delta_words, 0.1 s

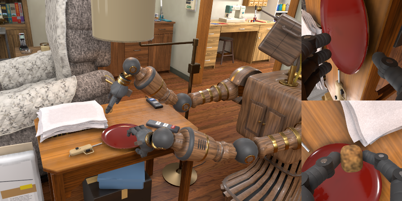R -171 535 1055, -44 90 1, 6 2 100, 25, tips 0 -23 145, 23 96 135, 0 20 146, -23 92 138. L -34 616 907, -43 56 71, 29 83 -48, 56, tips 0 38 145, 23 -36 147, 0 -36 147, -23 -36 147. Camera 663, 2 42 91, 100 -5 0

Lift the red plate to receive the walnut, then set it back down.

R right 0 close 15t500503499i500500500m500495499r500504497 L down 15 open 1t500500500i500500500m500500500r500500500
